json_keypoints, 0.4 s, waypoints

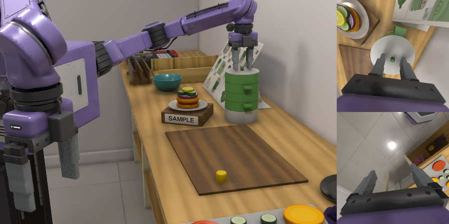R 468 -501 249, 0 0 -100, 0 100 0, 94. L 483 579 207, 0 0 -100, 81 59 0, 41. Base. Camera 867 -954 543, -39 87 -31, 92 40 -3
{"right": {"points": [467.7, -501.2, 368.7, 467.8, -558.2, 248.7, 467.8, -444.2, 248.7]}, "left": {"points": [483.0, 579.3, 327.3, 507.7, 597.1, 207.3, 458.1, 561.3, 207.4]}, "base": [0.0, 0.0, 0.000]}

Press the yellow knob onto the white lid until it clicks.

{"right": {"points": [467.6, -501.4, 368.6, 467.7, -558.4, 248.6, 467.7, -444.4, 248.6]}, "left": {"points": [488.6, 542.3, 361.7, 513.4, 560.3, 241.7, 463.8, 524.4, 241.6]}, "base": [0.1, 0.0, 0.000]}
